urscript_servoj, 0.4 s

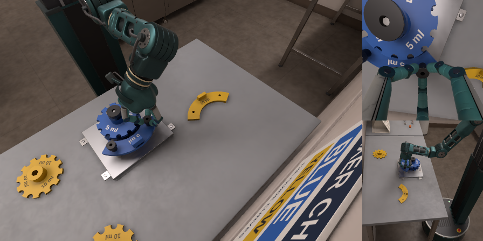R joints 2 26 76 -41 -107 -88, 505 -84 97, 0 1 -100, 26 96 1, 19, tips 0 -17 151, 15 9 151, -16 9 151. Torso joints 825. Base. Camera 811 -195 575, -42 32 -85, 65 76 -3
servoj([0.0395, 0.4527, 1.3281, -0.7095, -1.8753, -1.5322])
rq_move(222)
set_thumb([0.000, -0.017, 0.151])
set_index([0.015, 0.009, 0.151])
set_middle([-0.016, 0.009, 0.151])
set_torso([0.825])
set_base([0.000, 0.000, 0.0000])

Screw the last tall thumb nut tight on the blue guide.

servoj([0.0481, 0.4988, 1.2537, -0.6923, -1.9682, -1.3701])
rq_move(211)
set_thumb([0.000, -0.021, 0.151])
set_index([0.018, 0.010, 0.152])
set_middle([-0.019, 0.011, 0.152])
set_base([0.000, 0.000, -0.0005])
